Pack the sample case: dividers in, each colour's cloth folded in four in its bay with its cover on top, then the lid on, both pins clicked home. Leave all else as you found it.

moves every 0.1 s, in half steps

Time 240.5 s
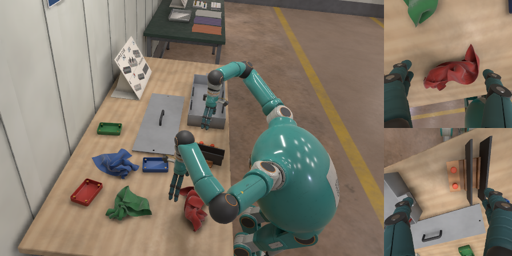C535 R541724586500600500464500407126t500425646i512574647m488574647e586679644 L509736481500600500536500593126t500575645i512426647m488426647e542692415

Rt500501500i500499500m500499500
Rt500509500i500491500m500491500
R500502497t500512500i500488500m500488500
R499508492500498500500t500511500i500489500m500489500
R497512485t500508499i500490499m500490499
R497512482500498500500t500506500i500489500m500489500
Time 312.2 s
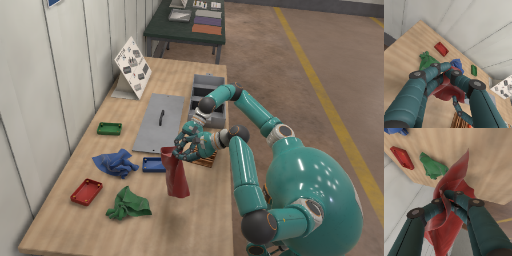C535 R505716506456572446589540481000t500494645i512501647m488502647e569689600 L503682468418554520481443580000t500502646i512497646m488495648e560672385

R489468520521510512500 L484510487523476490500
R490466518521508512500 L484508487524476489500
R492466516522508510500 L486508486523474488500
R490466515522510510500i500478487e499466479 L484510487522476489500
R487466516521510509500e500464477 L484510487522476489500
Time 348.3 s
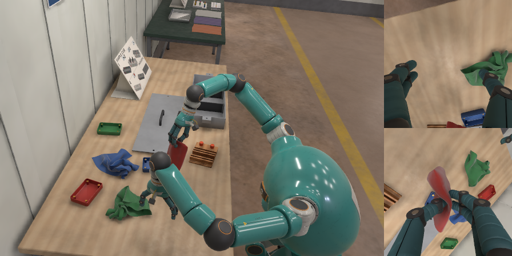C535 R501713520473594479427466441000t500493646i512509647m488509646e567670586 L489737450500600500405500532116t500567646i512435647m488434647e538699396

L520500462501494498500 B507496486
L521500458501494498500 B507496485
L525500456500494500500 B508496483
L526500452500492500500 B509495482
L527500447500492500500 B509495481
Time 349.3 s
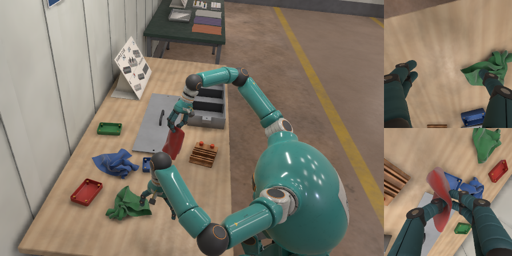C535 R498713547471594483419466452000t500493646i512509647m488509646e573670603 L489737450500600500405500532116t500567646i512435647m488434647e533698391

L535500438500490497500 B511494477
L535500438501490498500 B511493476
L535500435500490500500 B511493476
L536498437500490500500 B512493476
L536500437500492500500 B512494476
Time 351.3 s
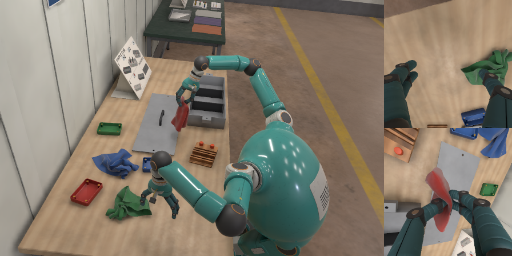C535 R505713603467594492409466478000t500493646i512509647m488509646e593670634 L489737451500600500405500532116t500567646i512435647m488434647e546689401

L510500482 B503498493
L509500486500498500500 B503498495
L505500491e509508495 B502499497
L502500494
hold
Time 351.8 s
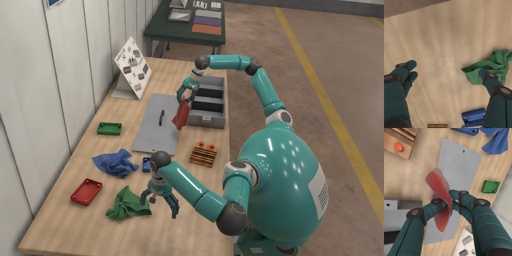C535 R506713605467594493408466479000t500493646i512509647m488509646e595670635 L489737451500600500405500532116t500567646i512435647m488434647e546689403

hold
hold
hold
hold
hold
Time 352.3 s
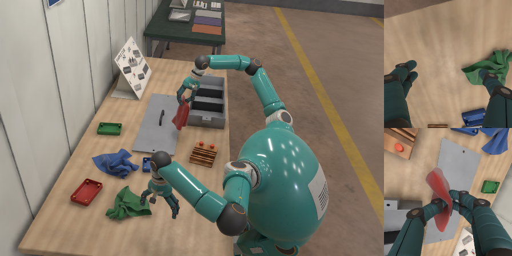C535 R506713605467594493408466479000t500493646i512509647m488509646e595670635 L489737450500600500405500532116t500567646i512435647m488434647e547689403

hold
hold
hold
hold
hold
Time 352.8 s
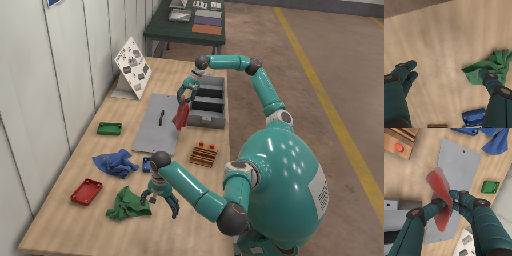C535 R506713605467594493408466479000t500493646i512509647m488509646e595670635 L489737451500600500405500532116t500567646i512435647m488434647e547689403

hold
L489500507
L473502514
L447504527
L427506539
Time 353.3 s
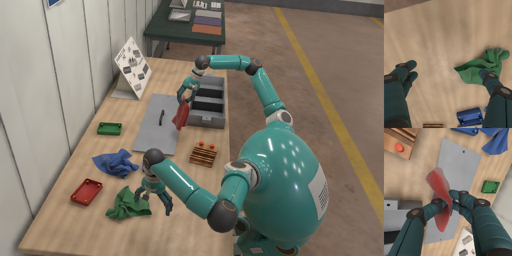C535 R506713605467594493408466479000t500493646i512509647m488509646e595670635 L481738455501600500405500532116t500567646i512435647m488434647e539689405

L419508545
L417506546
L418506544
L418506544
L418506544
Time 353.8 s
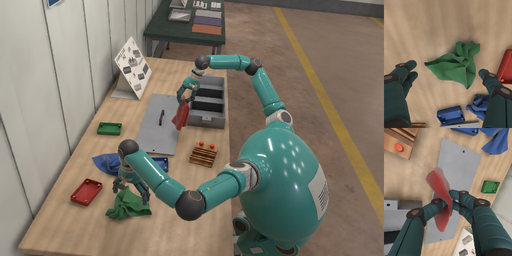C535 R506713605467594493408466479000t500493646i512509647m488509646e595670635 L458740467501600500405501532116t500567646i512435647m488434647e515692416

L419506545
L419506545
L419506545e437520568
L418506544e444516573
L421506544500500503500e448514576
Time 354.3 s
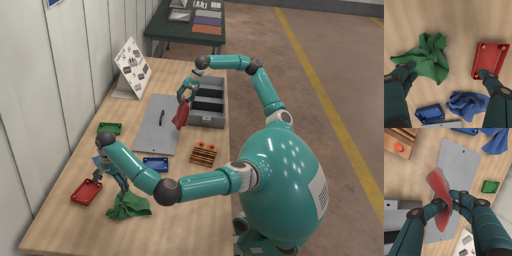C535 R506713605467594493408466479000t500493646i512509647m488509646e595670635 L436741480501600500405501532116t500567646i512435647m488434647e497698435

L441506532
L464502519
L484500507
hold
hold
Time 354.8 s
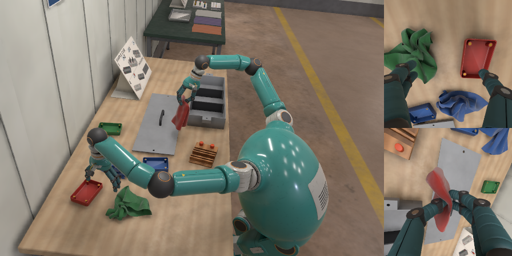C535 R506713605467594493408466479000t500493646i512509647m488509646e595670635 L429742484500600500405500532116t500567646i512435647m488434647e491700445

hold
hold
L502500494 B501500499
L504500485500498500500 B502499496
L506500474 B503498493
L509500466500496500500 B504497491
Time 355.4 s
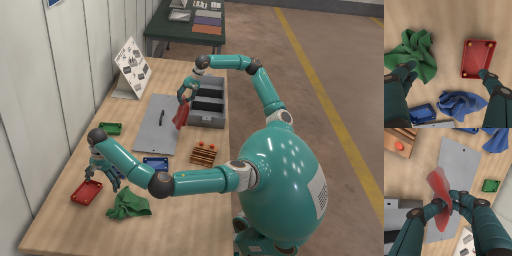C535 R507713607467594493408466480000t500493646i512509647m488509646e596670636 L429742483500600500405500532116t500567646i512435647m488434647e491700444

L513500459500494500500 B506497489
L515500450500494500500 B507496486
L517500441500494500500 B508496483
L519498435500492500500 B509495482
L521498430501492498500 B510495480
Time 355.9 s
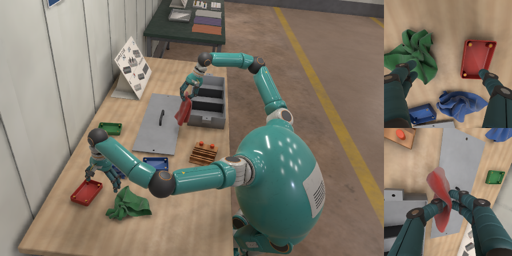C535 R510713617466594495407466486000t500493646i512509647m488509646e601670641 L429742483500600500405500532116t500567646i512435647m488434647e492698443

L522500425500492500500 B510494479
L523500424500492500500 B511494478
L526498421498492499500 B511494478
L524500419498490499500 B511494477
L523500421500490500500 B511494477
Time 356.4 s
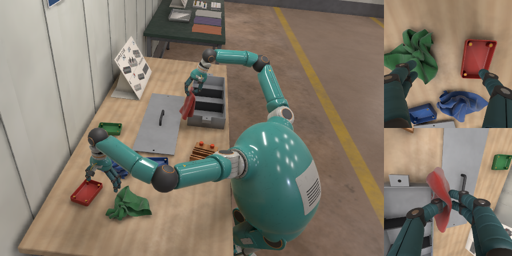C535 R516713632466594498406466494000t500493645i512509647m488509646e608670648 L429742483500600500405500532116t500567646i512435647m488434647e494693446

L523498421500492500500e544488458 B511494478
L522498425501492498500 B510494479
L521500430500492500500 B510494480
L520500434500492500500 B509495482
L518500443500494500500 B508496484
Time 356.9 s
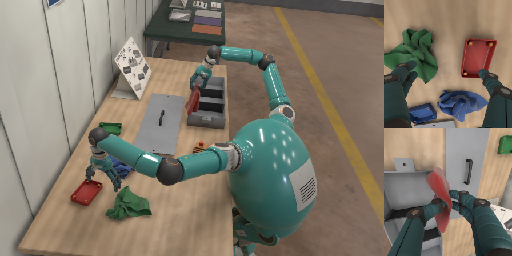C535 R523713645466594501406466501000t500493645i512509647m488509646e616670654 L429742483500600501405500532116t500567646i512435647m488434647e497690451

L513500449498494499500 B507496486
L511500458 B506497488
L509500466500496500500 B505498490
L507500475 B504498493
L504500485 B502498496
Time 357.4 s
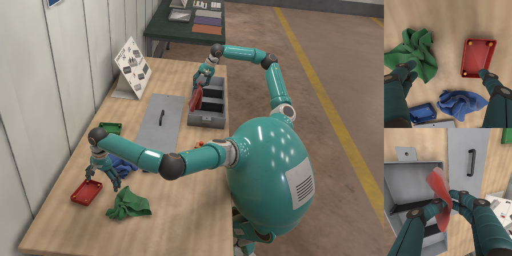C535 R527713652466594502406466505000t500493645i512509647m488509646e620670657 L429742483500600500405500532116t500567646i512435647m488434647e499688455

L502500494
hold
hold
hold
hold
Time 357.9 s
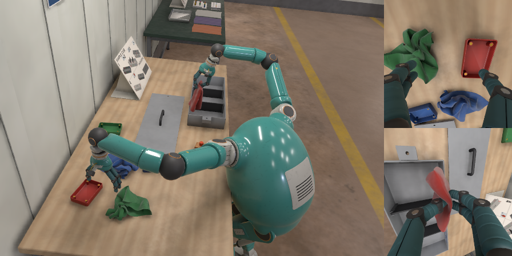C535 R527713652466594502406466505000t500493645i512509647m488509646e621670657 L429742483500600500405500532116t500567646i512435647m488434647e499688455

hold
hold
hold
hold
hold
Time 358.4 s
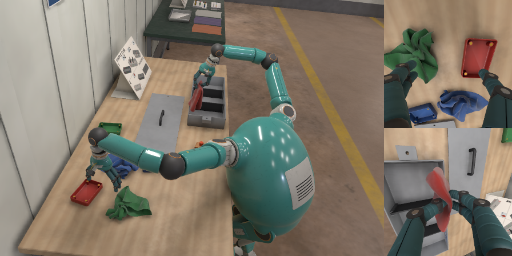C535 R527713652466594502406466505000t500493645i512509647m488509646e621670657 L429742483500600500405500532116t500567646i512435647m488434647e499688455

hold
hold
R502502501
R503506503
R505512504500500503500
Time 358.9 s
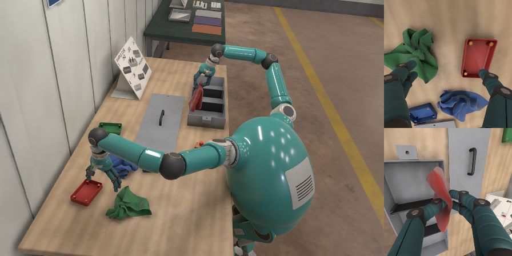C535 R528714653466594502406466505000t500493645i512509647m488509646e621670657 L429742483500600500405500532116t500567646i512435647m488434647e499688455

R507516503
R509518505500500503500
R508522506499500504500
R505524507
R502524504
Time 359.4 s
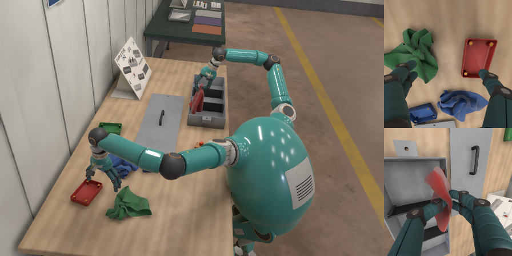C535 R529719654463593502407463505000t500493645i512509647m488509646e625673660 L429742483500600500405500532116t500567646i512435647m488434647e499688455

R499524502
R496524502
R494524501500500503500
R493524499
R492524501
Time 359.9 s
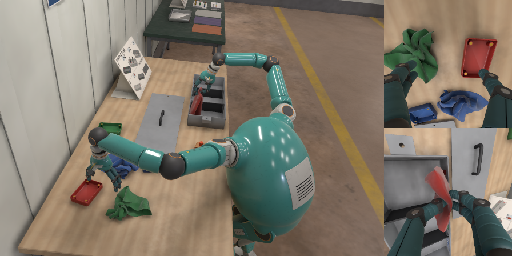C535 R528726654462592502408462505000t500493645i512509647m488509646e625676661 L429742483500600500405500532116t500567646i512435647m488434647e499688455

R490522500500500503500e494502501
R487522500
R489520501501500506500
R490522502
R492524501499500504500
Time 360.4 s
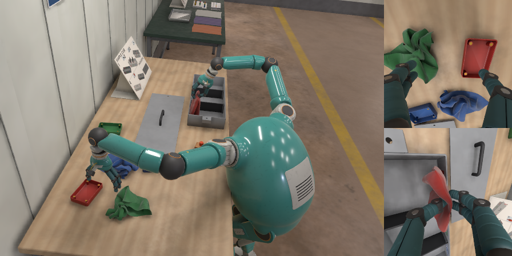C535 R525732654459591502409459505000t500493645i512509647m488509646e623677662 L429742483500600500405500532116t500567646i512435647m488434647e499688455

R498524499500500503500
R506522499
R513518500
R517516498500500497500
R521512499
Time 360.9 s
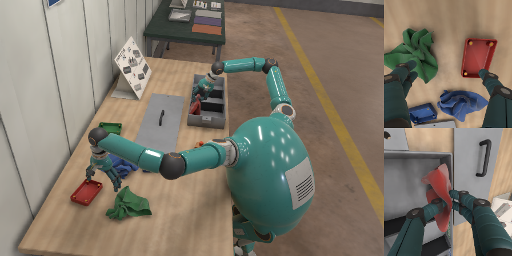C535 R527738654459591502409459505000t500494645i512509647m488509646e625680663 L429742483500600500405500532116t500567646i512435647m488434647e499688455

R523508500498500496500
R523506500499502494500
R523508498499500494500
R523508498499500494500
R524506499499500494500
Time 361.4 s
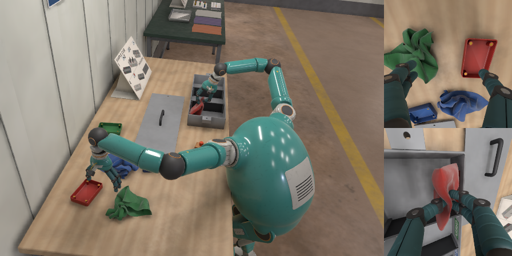C535 R534740654463593502407463505000t500493645i512509647m488509646e629680664 L429742483500600500405500532116t500567646i512435647m488434647e499688455

R523506498501500496500e513492497
R518506500501500496500
R511504499
R507504501
hold
